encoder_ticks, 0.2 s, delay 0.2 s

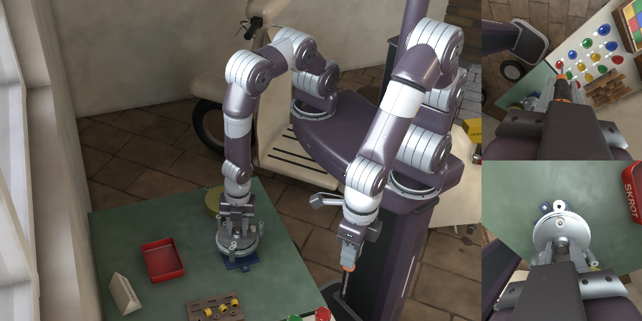R joints -12 42 34 103 4 1 -44, 364 -123 89, 0 0 -100, 78 -62 0, 31. L joints 16 -2 27 117 0 38 98, 336 269 336, 0 0 -100, 91 42 0, 30. Torso joints 839. Base. Camera 979 790 1246, -44 -64 -63, -83 56 0
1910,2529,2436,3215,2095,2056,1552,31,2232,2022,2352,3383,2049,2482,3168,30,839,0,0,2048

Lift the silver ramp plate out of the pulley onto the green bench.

1906,2469,2417,3264,2060,2088,1592,21,2233,2021,2351,3384,2050,2482,3168,20,839,0,0,2048
